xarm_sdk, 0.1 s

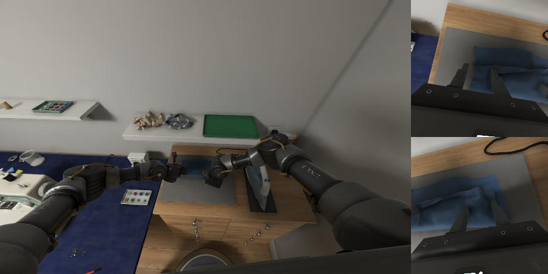R 572 -85 899, 64 -5 -77, -8 -100 0, 49. L 616 98 903, 63 -14 -76, -22 -98 -1, 49. Base. Head -5 45. Camera 131 -7 1645, 70 -6 -71, -9 -100 0
right.set_servo_cartesian([571.7, -85.2, 898.5, 180.0, -39.9, -4.4])
right.set_gripper_position(380)
left.set_servo_cartesian([616.1, 97.6, 903.5, -179.4, -40.3, -13.2])
left.set_gripper_position(380)
base.move(0.0, 0.0, 0.0)
head.move(-5.0, 45.1)

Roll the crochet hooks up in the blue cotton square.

right.set_servo_cartesian([571.5, -85.3, 898.1, 179.8, -39.8, -4.3])
left.set_servo_cartesian([624.6, 104.6, 902.2, -179.4, -40.3, -13.2])
